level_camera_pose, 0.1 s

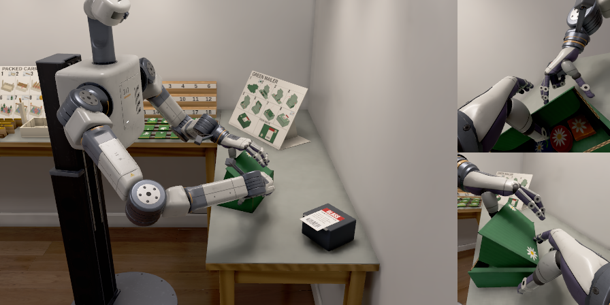R 75 731 1315, -26 81 52, 68 -23 70, 96, tips 15 -12 123, 23 103 125, 7 107 125, -10 40 67, -22 39 59. L 71 675 1390, 42 88 -22, -78 48 40, 96, tips 16 10 122, 21 -106 124, 4 -106 125, -13 -107 121, -28 -104 102. Base. Camera 1594, 0 40 91, 100 0 0
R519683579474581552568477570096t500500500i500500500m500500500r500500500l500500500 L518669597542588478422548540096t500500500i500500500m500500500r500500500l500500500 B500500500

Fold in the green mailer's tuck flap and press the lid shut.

R518685579472582550567479572086i499489503 L512669600534593483418538542096t497496501
